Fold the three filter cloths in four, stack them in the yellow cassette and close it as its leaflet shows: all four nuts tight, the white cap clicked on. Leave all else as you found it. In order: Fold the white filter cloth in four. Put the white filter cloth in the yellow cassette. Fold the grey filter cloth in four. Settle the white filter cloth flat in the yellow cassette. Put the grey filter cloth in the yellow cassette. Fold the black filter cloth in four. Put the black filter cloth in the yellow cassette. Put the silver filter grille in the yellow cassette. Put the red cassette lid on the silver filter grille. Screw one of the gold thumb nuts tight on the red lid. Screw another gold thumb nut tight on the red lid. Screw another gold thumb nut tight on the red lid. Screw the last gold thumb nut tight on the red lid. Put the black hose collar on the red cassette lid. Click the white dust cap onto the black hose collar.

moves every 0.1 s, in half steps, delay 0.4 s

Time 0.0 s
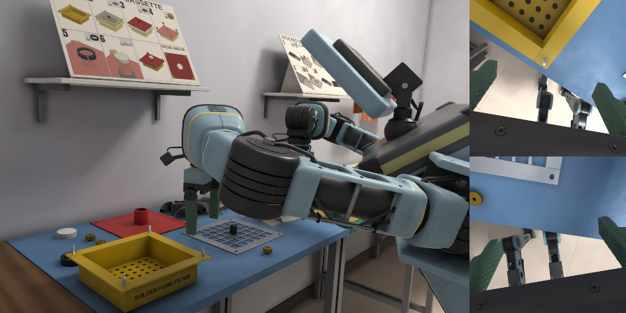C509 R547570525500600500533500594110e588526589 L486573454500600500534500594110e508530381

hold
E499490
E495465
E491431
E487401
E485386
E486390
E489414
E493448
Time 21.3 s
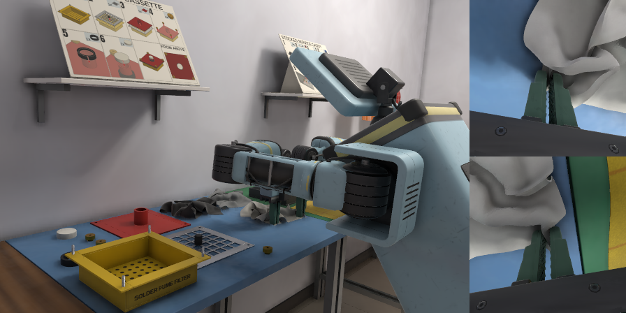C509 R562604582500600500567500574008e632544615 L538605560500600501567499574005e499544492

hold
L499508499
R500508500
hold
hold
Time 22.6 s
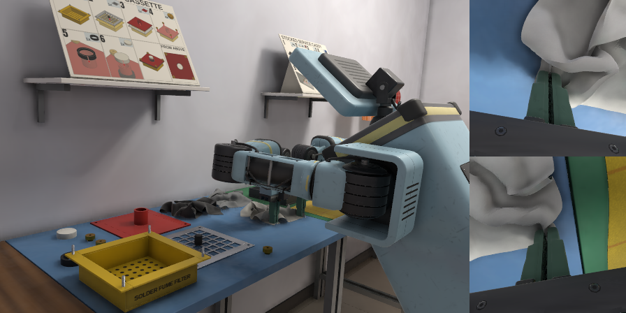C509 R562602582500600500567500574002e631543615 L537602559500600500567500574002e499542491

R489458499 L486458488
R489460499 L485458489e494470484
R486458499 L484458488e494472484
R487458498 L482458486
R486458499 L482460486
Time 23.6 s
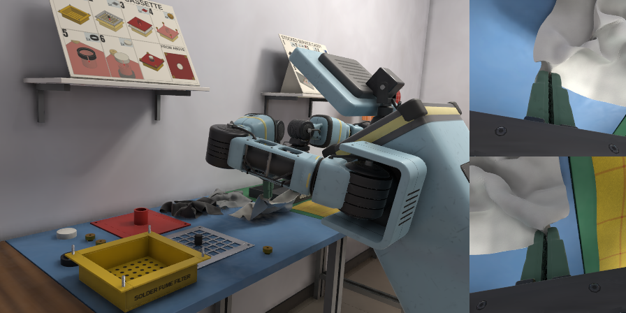C509 R557579581500600500567500574002e626532613 L529579554500600500567500574002e495531483

R487464501 L485464489
R490470501 L489470491
R494480500 L492478494
R494484500 L493484495
hold
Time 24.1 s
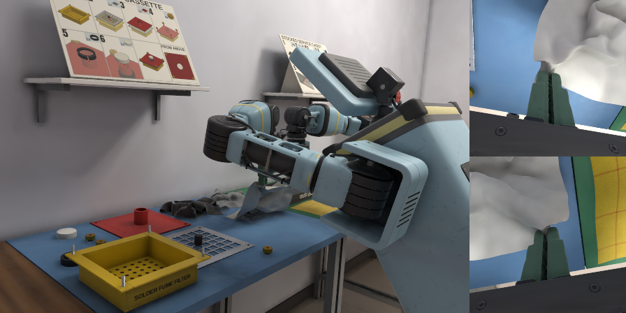C509 R554568581500600500567500574002e623526610 L525568550501600500567500574002e494526479

L499498499
L500500500
hold
hold
hold
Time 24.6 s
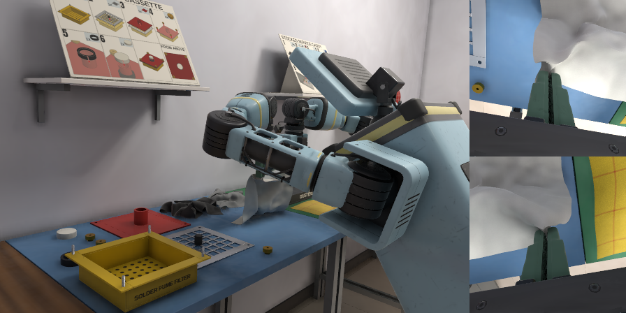C509 R552564581500600500567500574002e622525610 L523564549500600500567500574002e494524478

hold
hold
hold
hold
hold
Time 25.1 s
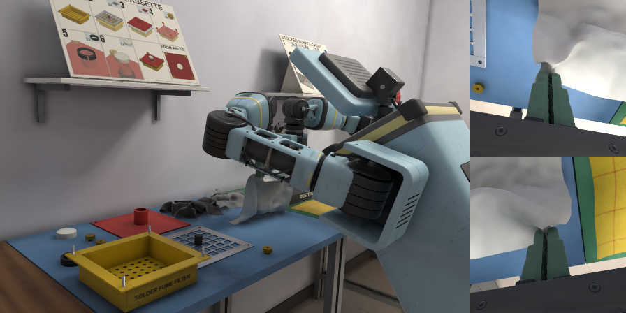C509 R552564581500600500567500574002e622525610 L523564549500600500567500574002e494524478

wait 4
R501494499 L501494499
R503486497 L500488497
R503478494 L502480496
R503474494 L502474493
R503468492 L503466492
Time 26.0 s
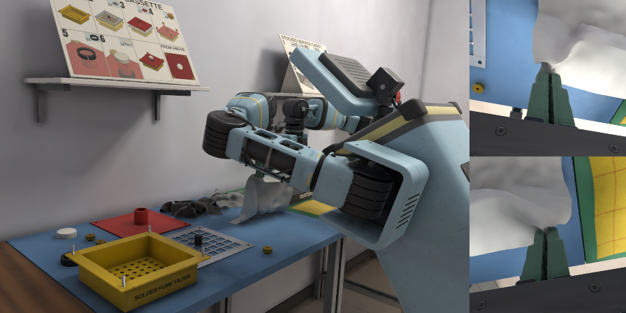C509 R552564581500600500567500574002e622525610 L523564549500600500567500574002e494524478

R503462492 L503460489e506472492
R505458490 L505458488
R505460490e499474490 L505460488
R508460490 L506462489
R509462489 L508462488
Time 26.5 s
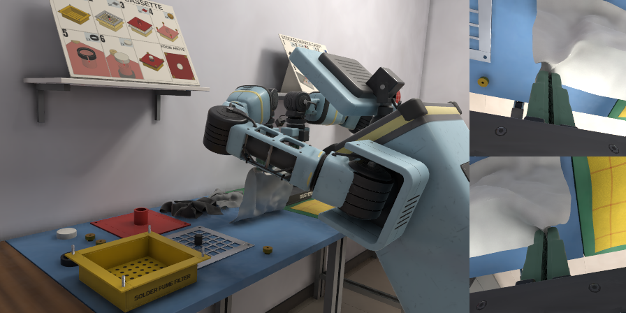C509 R553556579500600500567500574002e621521608 L524556547500600500567500574002e495520477

R509462486 L509462486
R511464485 L509464483501498501500
R512464484 L512464481
R515466481 L514466479500500500500
R518468481 L515468478
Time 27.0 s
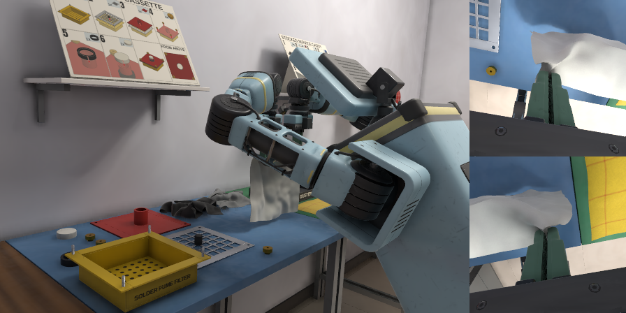C509 R555545576500600500567500574002e622515606 L525545543500600500567500574002e497515475

R517468480 L517470480
R518470478499502499500 L518470478
R519470480e509478492 L517470477
R518474481500500500500 L517474480
R515478484 L514478482
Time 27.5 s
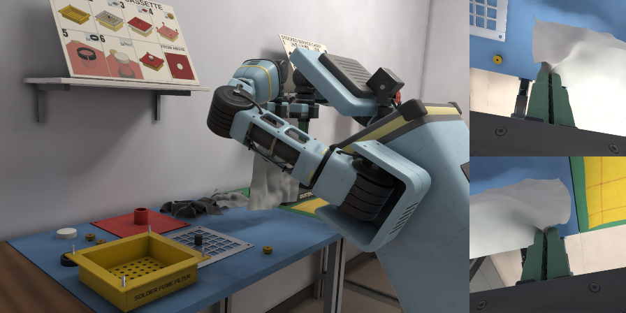C509 R559536571500600500567500574002e622511604 L529536538500600500567500574002e498510473

R511484488 L509486486
R506490492 L506490492
L504494496
R501498499
hold
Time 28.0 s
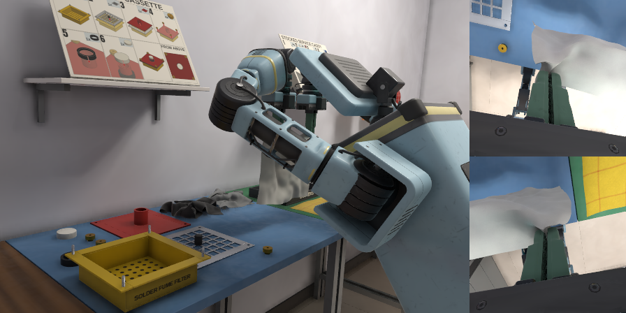C509 R564530566500600500567500574002e624506602 L533530533500600500567500574002e498507470

hold
hold
hold
hold
hold
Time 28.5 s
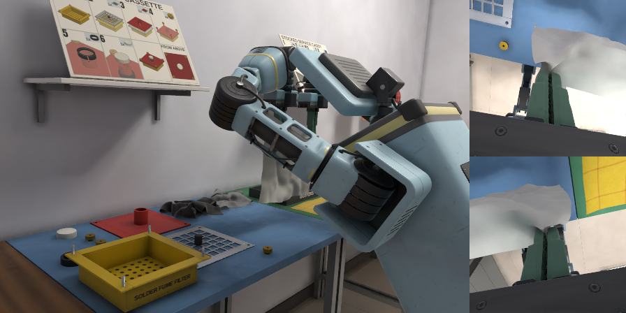C509 R564529566500600500567500574002e624506602 L534529532500600500567500574002e499506470

hold
hold
hold
hold
hold
hold
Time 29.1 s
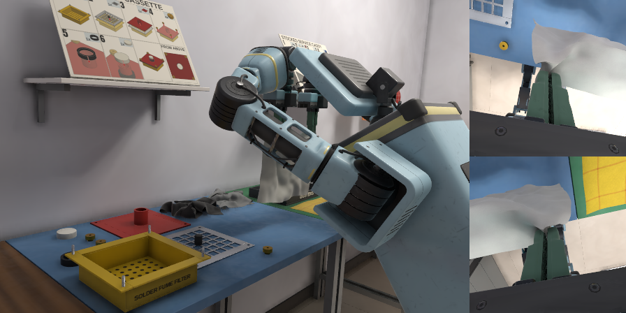C509 R564529566500600500567500574002e624506602 L534529532500600500567500574002e499506470

R500504500 L500504500
R501510499 L501510499
R501518499 L501518499
R503524497 L503524497
R503530497 L504530496e492508491
R504534496 L504534496
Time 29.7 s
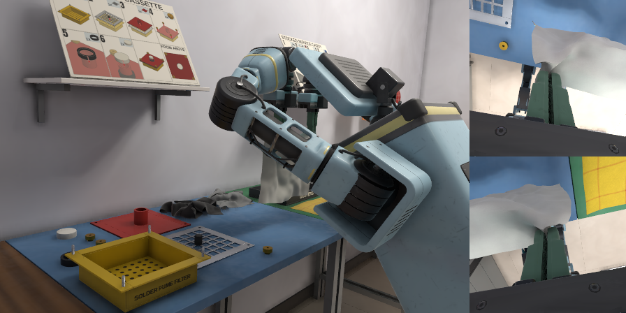C509 R564530566500600500567500574002e624506602 L534530532500600500567500574002e498507470

R504536496 L503534494
R503536497 L503536497
R501536499e508512509 L501536499500502500500
R500534500 L500534500
R497532503 L497532503
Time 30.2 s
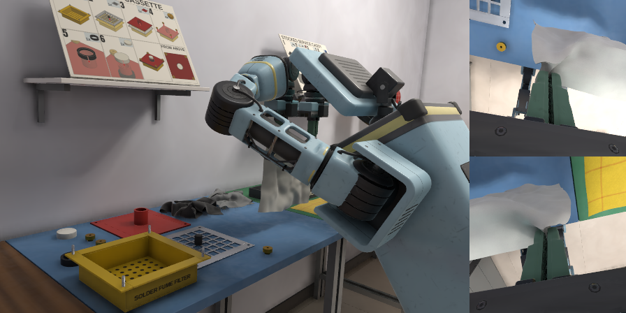C509 R565538565500600500567500574002e625510605 L535538531500600500567500574002e496510469

R493530507 L493532507
R490530509 L488530511
R487528512 L485528511
R484528515 L482526513
R481526517501500501500 L482526516
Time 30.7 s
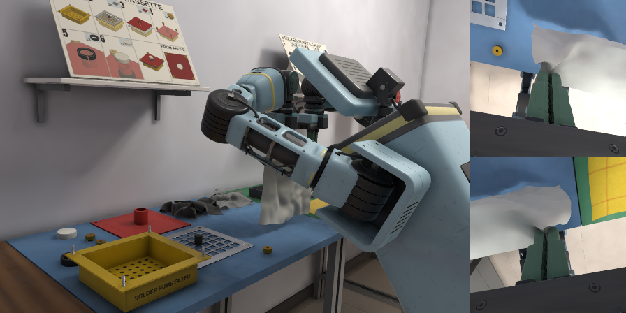C509 R565547565501600500567500574002e625514607 L534547532500600500568500574002e494515469

R481526517 L482526519
R481526517 L481526517
R481526517 L481526517
R481526517 L479526519
R481524517 L479524519e498510504
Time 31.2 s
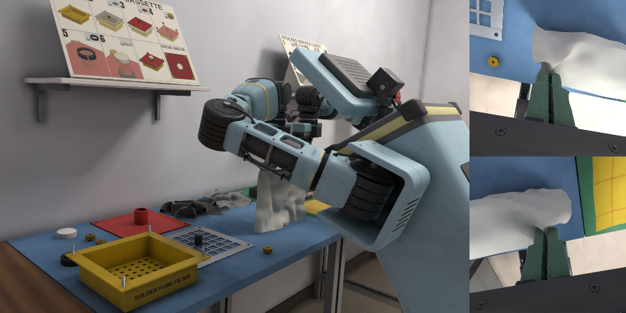C509 R560555569500600500567500574002e624519608 L530555536500600500568500574002e492519470

R481524517 L481524517e500508506
R479526519 L481526517e500508506
R479526519 L481526517e498516507
R481524520e494508500 L478524517e498516507
R482524519e494506500 L479524519e500514508
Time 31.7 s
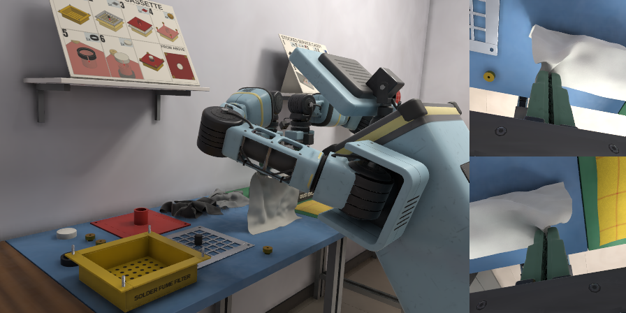C509 R555562574500600500567500574002e621523609 L524561541500600500568500574002e492523472

R481522517 L479524519
R479524519 L481524517
R479526519 L479524519
R481526517 L479524519
R481524517 L479524519
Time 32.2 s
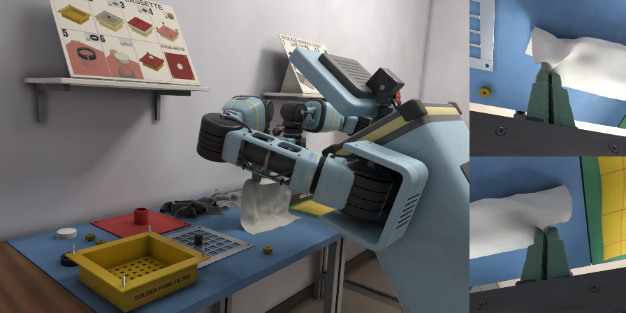C509 R549568579500600500567500574002e619526609 L519568545500600500568500574002e491527474

R479524519 L479526519
R479524519 L481526517
R481524517 L481524517
R484520515 L481520515
R485518513 L484518512
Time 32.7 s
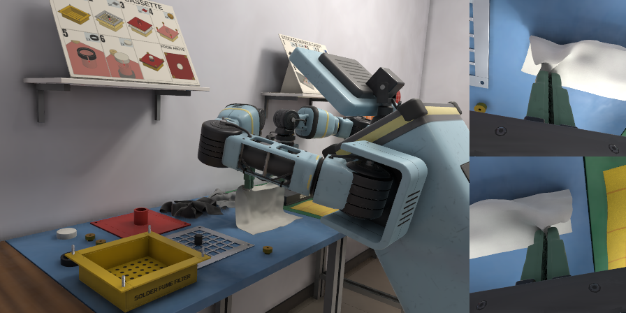C509 R544575584500600500567500574002e616530608 L513575551500600500568500574002e492531476

R488512511 L490512509
R493508507 L493508507
R497504503 L496504504
hold
hold
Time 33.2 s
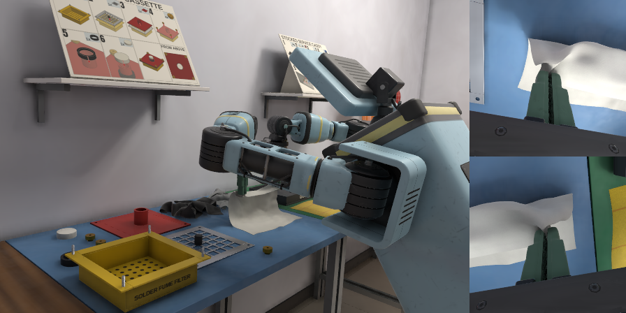C509 R539580588500600500567500574002e613533608 L509580554500600500568500574002e492534479

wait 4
R503502497 L503502497
R506504495 L506504495
R510506491 L509506492
R513508488 L513506488
R516510485 L515508484e495494488
R518512481 L516512482497498500500e496494490
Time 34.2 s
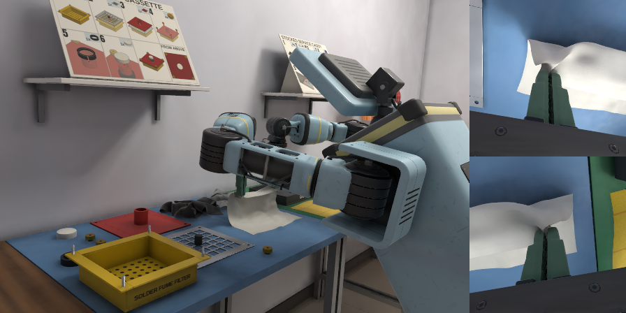C509 R539581588500600500567500574002e614533608 L509581554500600500568500574002e492534479

R518514481 L518514481e495502488
R519516483499500499500 L519516483
R518516484 L516516482
R516518482 L515518484
R515520484 L514520485
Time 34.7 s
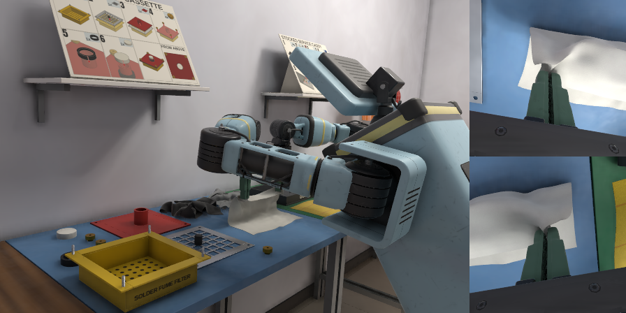C509 R543583584500600500567500574002e616534609 L513583551500600499567500574002e491534476

R516520485 L515522487
R516522485 L515522487
R515522487 L515522487
R513522488 L513524488
R512524486 L513526488
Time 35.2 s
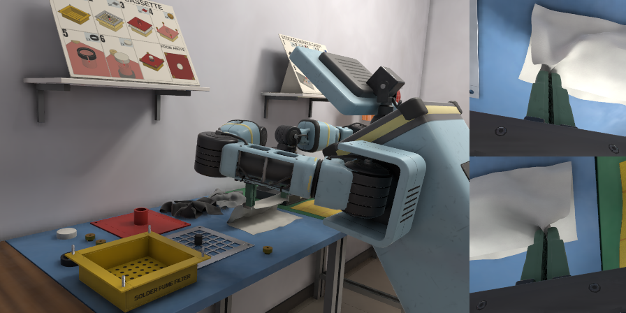C509 R548588580500600500567500574002e619537611 L517588546500600499567501574002e489537474

R512526486 L512526489
R512526489e506504503 L510526491
R512526492 L509526492e497512497
R507524493 L509526492e499508499
R507522493 L507522493e497504494
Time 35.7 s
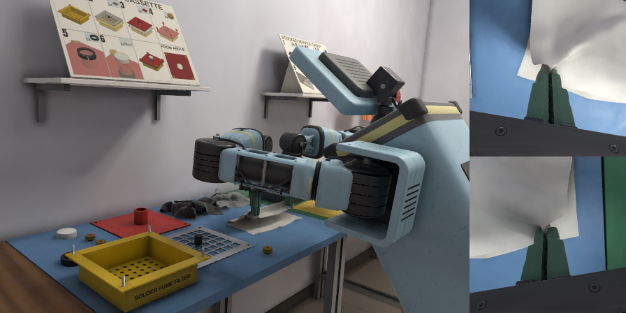C509 R552594576500600500567500574002e620540612 L521595543500600499567501574002e489540472

R506520495 L506522495
R504514496 L503516494
R503510497 L503512497
hold
hold
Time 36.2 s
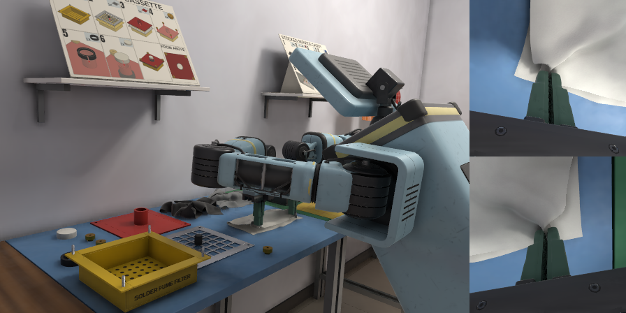C509 R554601574500600500567500574002e621542612 L523601541500600499567500574002e488543472

R500500500
hold
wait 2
R500502500
L500502500
hold
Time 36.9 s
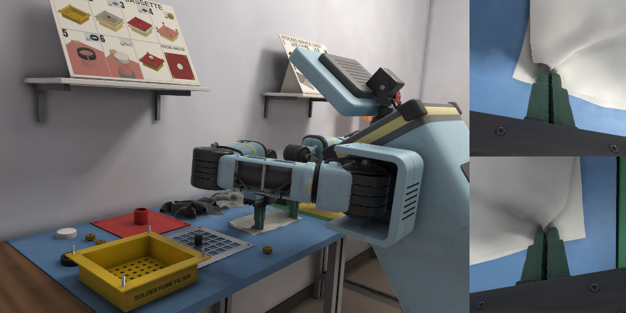C509 R555603573500600500567500574002e621542612 L523603540500600499567500574002e488544472

R501500501500498500510 L499502499500500500510
R503500503500498500506 L497500497501500501506
R504500504500500500508 L496500496500500500503
R504500504 L495500494500500500500
R504500504500500500508 L495500494500500500512
R504502504 L496500496
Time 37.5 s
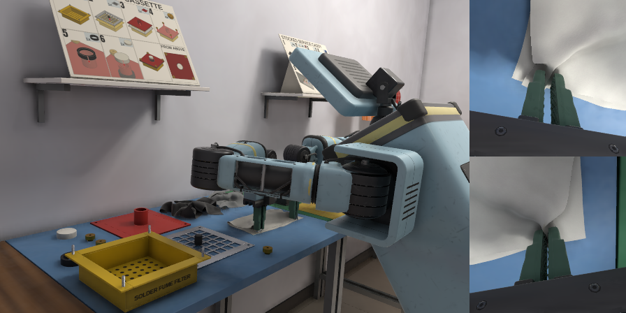C509 R555603574500600500567500574007e621543612 L523604540500600500567500574006e488544471

R505502506500500500506 L496500496500500500518
R505502506 L496500496
R504500504500500500506 L496500496500500500506
R504502504 L496500496
R504502504500500500506 L495500494500500500506
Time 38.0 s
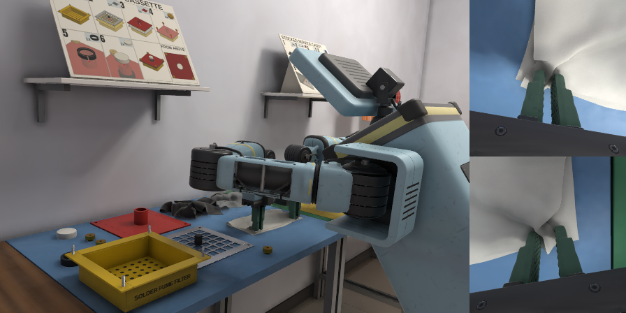C509 R556603575500600500567500574024e623543613 L522604539500600500567500574024e487544469

R504502504 L495500494
R503502503
L499498499
R501502501
hold
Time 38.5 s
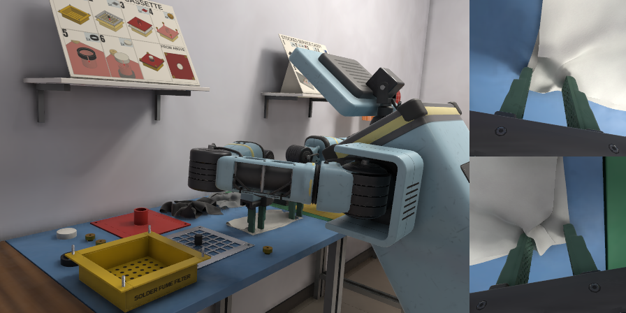C509 R557604576500600500567500574036e624543613 L521604537500600500567500574036e487544468

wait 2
R500496500 L500494500
R500490500 L499488501
R500482500 L499482501
R500476500 L497476500
R500470500501502501500 L494470503
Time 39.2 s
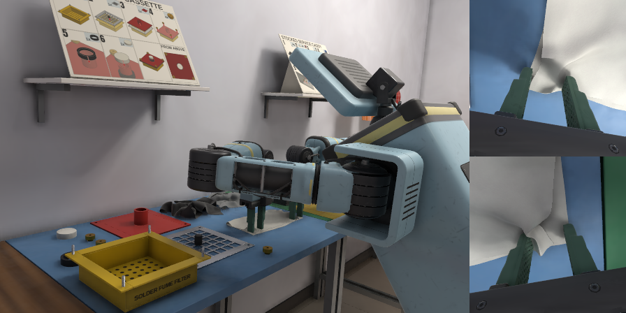C509 R557604577500600500567500574036e625543614 L520603537500600500567500574036e487544467

R500468500 L491468505
R500470500 L488470511
R500474500 L484474515
R501478501 L479480522
R501478501 L476482524
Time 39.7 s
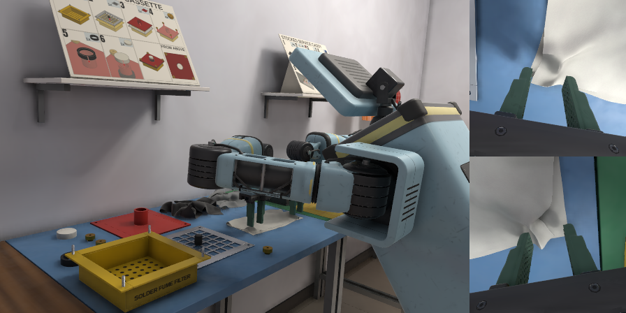C509 R557598577500600500567500574036e625540613 L519597538500600500567500574036e487541467

R500482500 L476486521
R500486500 L481488517
R500490500 L487492512
R501492501 L490494509
L494498505
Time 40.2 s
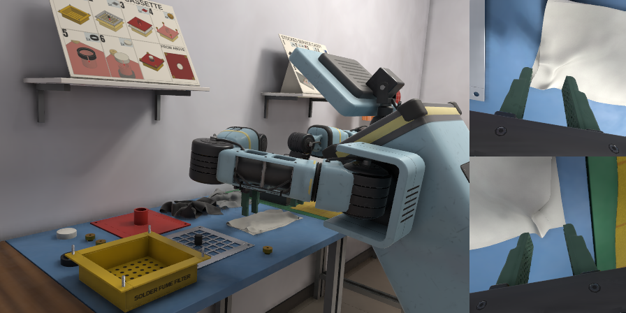C509 R558591577499600500567500574036e626537613 L514591543500600500567500574036e488539470

hold
hold
hold
hold
R499504499500500500497 L501504501501500499500
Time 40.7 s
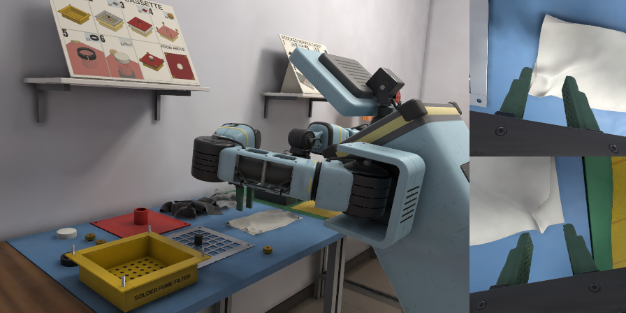C509 R558589577500600500567500574036e626536613 L512589545500600500567500574036e488538471

R496508496 L501510501
R492514494499500499494 L501518501e501502504
R492520494499500499485 L501522504500500500497
R492524491 L503526506
R491528490501500499497 L503532506
R492530491 L501534504
R495532494 L501532501
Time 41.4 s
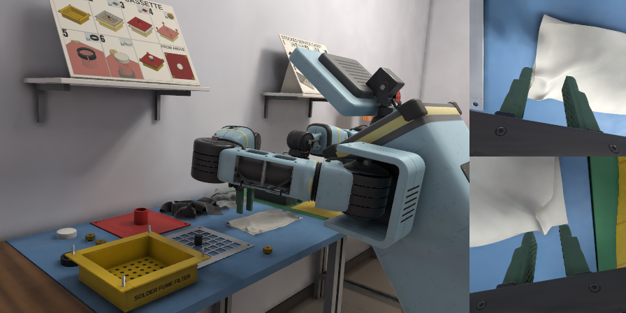C509 R557592576500600500567500574018e624538613 L512593546500600500567500574033e488539472

R497528497e497508500 L501526501
R500524497e501506501 L501522501
R500518500e501508501 L500518500
R500514500e501508501 L500512500
R500508500e500502500
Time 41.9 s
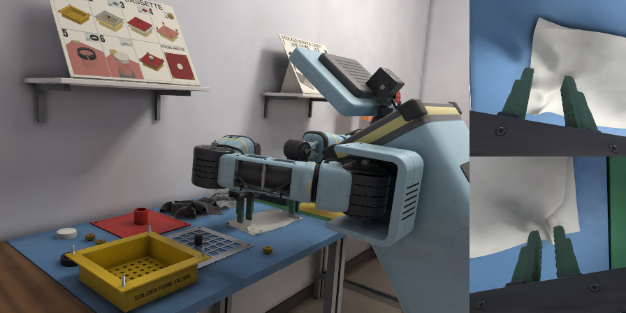C509 R555600574501600500568499574015e621541612 L512601547500600500567500574033e488544473

hold
hold
hold
hold
R500502500 L500502500
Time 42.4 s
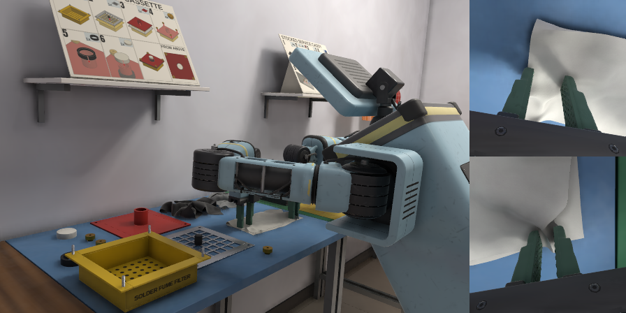C509 R555603574501600500568499574015e621542612 L512603547500600500567499574033e488545473

R500504500 L500504500
R500506500 L500506500
R500504500 L500506500
R500504500 L500506500
R500506500 L500506500500502500497
R500506500 L500508500
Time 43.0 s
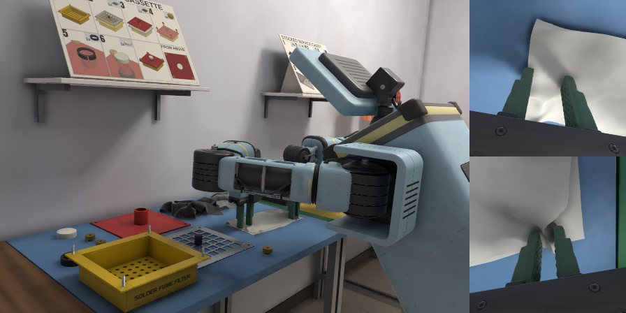C509 R555604574501600500568499574015e621543612 L512604547500600500567500574033e488545473

L500508500500500500500
hold
hold
hold
L500508500500500500503
hold
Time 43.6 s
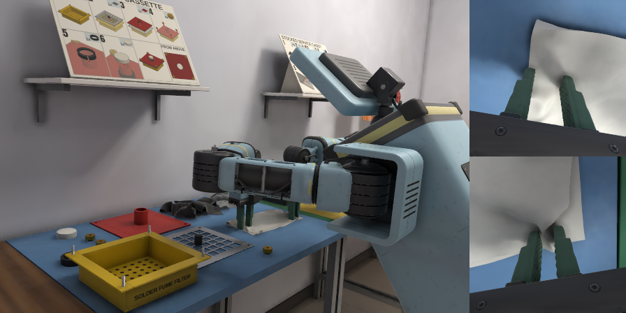C509 R555604574501600500568499574015e621543612 L512605547500600500567500574030e489546473

hold
R500506500 L499506499500500497497
hold
hold
R500506500500500500503 L500508500500500500497
R501506501
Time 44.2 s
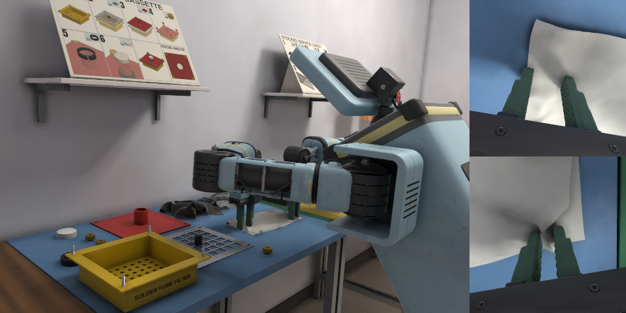C509 R555604574501600500568499574015e621543612 L512605547500600500567500574031e489546473

R503506503500500500503 L500506500500500500496
hold
R503506503500498500503 L500506500500500500495
hold
R503506503 L501506501499500499496
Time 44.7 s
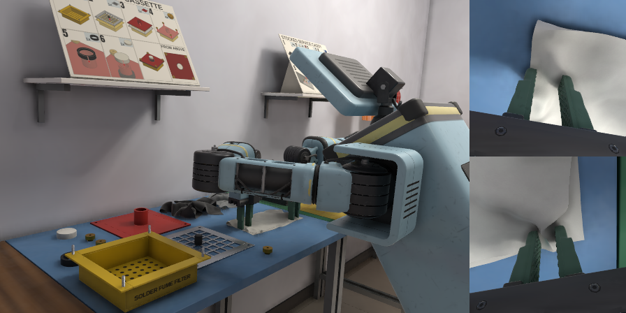C509 R555604574500600500568500574021e621543612 L512605547500600500567500574023e488546473

R504506504
R504506504499500499505 L501506499501500499495
R504506504
R503506503501502499503 L500506500500500500497
R504506504
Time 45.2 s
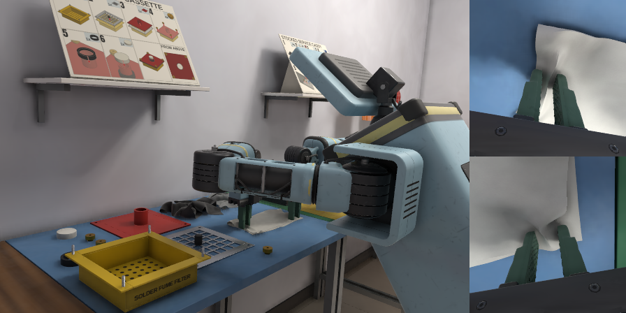C509 R556604574500600500567500574024e622543613 L512605547500600500567500574015e489546473

R501506504500500500503
R503506506
hold
hold
hold
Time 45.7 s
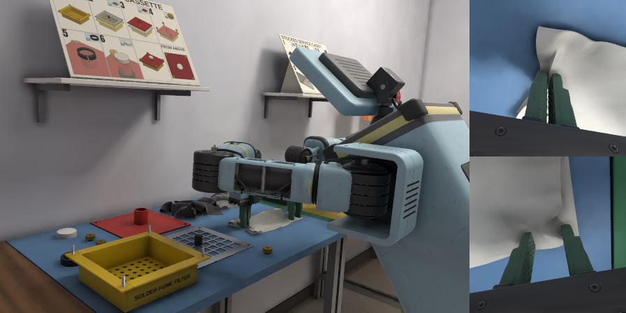C509 R556604575500600500567500574034e623543613 L512605547500600501567500574004e488546473

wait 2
R501492501
R503482503
R501468504501500499500
R500458508
R500454527
R503456545 L500506500499500499495
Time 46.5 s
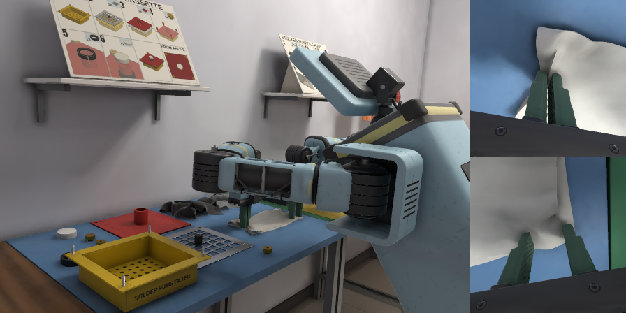C509 R557602575500600500567500574035e624543613 L512605547500600501567500574004e488546473

R505462560
R505468568 L500506500500500500500
R505470571
R505472571
R505474563
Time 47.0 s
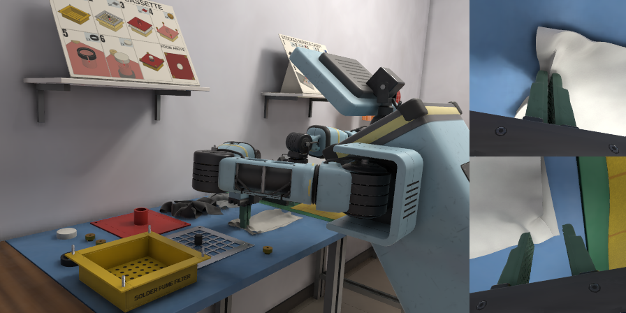C509 R557591584500600500567499574035e628538614 L512605547500600500567500574002e489546473

R504478553e513488502
R502484538e510486499
R501490528
hold
R500498506
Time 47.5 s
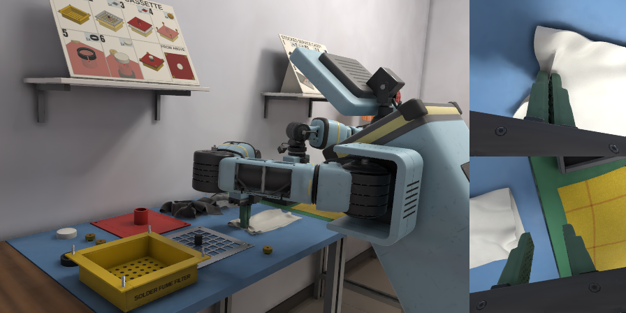C509 R559584601500600500567500574035e634536615 L512605547500600500567500574002e488546473

hold
hold
L500496500
L503490500
L506480503
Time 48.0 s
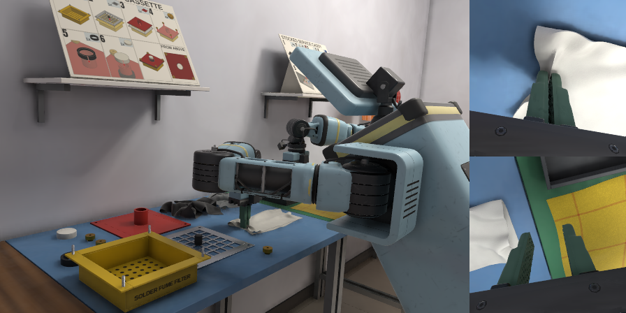C509 R559582605500600500567500574035e635534615 L512605547500600500567500574002e489546473

L507468505
L505458506
L507450507
L507448505
L506448503
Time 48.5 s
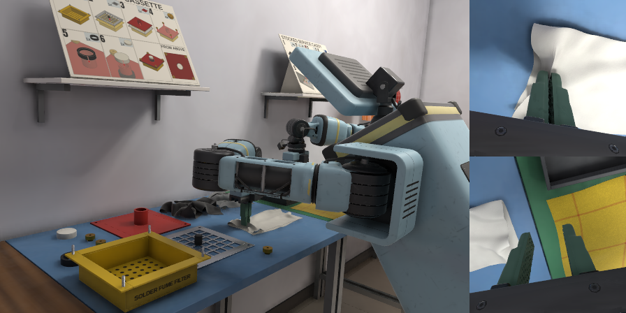C509 R559582605500600500567499574035e635534615 L513601547500600500567500574002e489544473

L503450500
L501448499e504468502
L500448497e503464497
L499448496
L499448493
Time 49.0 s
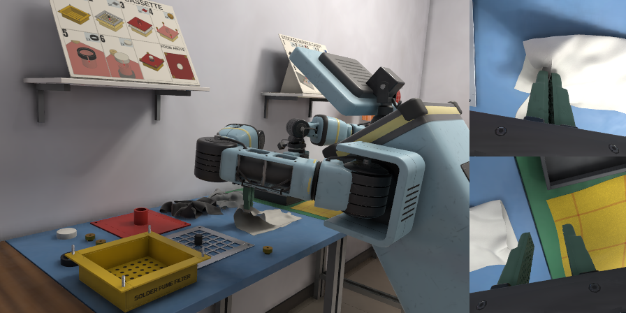C509 R559582605500600500567499574035e635534615 L515587548500600500567500574002e490538475

L498448491
L496448493
L496448493
L496448493
L499448493
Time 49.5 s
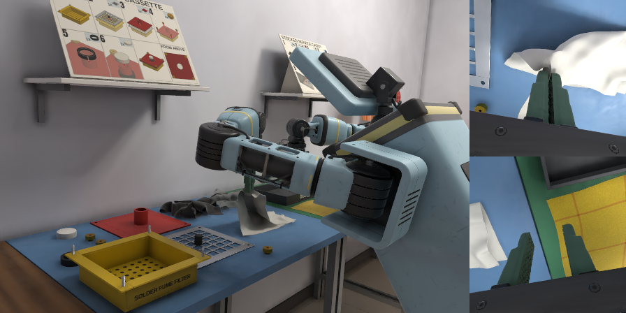C509 R559582605500600500567499574035e635534615 L514573547500600500567500574002e491530474

L499450493e507470496
L496448493e510458493
L496448493e513454494
L497448494e512462492
L499456493e509474495
